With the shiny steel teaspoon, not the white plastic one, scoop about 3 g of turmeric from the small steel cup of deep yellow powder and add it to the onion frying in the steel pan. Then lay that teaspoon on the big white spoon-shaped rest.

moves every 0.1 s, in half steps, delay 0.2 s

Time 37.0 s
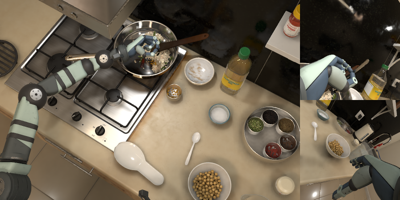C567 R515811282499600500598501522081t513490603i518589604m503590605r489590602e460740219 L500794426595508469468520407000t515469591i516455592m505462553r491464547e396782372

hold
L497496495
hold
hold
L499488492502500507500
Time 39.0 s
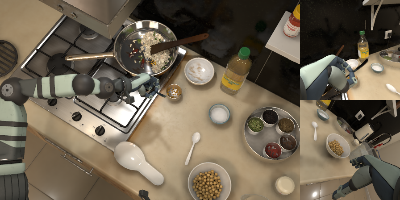C567 R515811282499600500598501522081t513490603i518589604m503590605r489590602e460740219 L497797377556579476449510415000t515468589i516455592m505463555r491465549e389762368

L471548422509504528500
L472550423509502528500
L472550423509502528500
L473550422509502528500
L472550420509502528500
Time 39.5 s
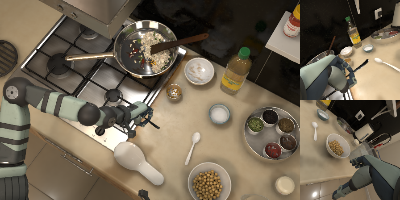C567 R515811282499600500598501522081t513490603i518589604m503590605r489590602e460740219 L489810357534592482445504417000t515468589i516455592m505463556r491465550e398752362

L472548423507504526500
L473546429507504526500
L476542437507502523500
L482532449506502518500
L486522463504502511500
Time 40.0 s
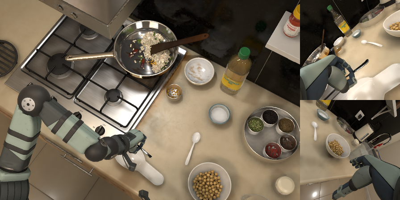C567 R515811282499600500598501522081t513490603i518589604m503590605r489590602e460740219 L482823338511599488442497418000t515468589i516455592m505463556r491465550e414742350

L492510481501500506500
L495502493500500503500
hold
hold
hold
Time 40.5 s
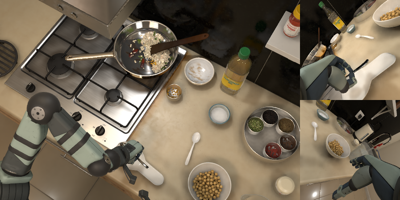C567 R515811282499600500598501522081t513490603i518589604m503590605r489590602e460740219 L480826333505599490442495419000t515468589i516455592m505463556r491465550e419741346

Lt501497499i501505497m500500501
hold
hold
L500500497
hold
L498498499
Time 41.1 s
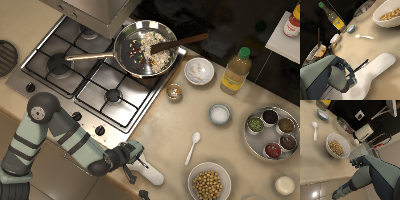C567 R515811282499600500598501522081t513490603i518589604m503590605r489590602e460740219 L480826333505599490442495419000t515468590i517456592m505463557r491465550e419741346

hold
hold
L499514494
L501530493501500498500
L502538494
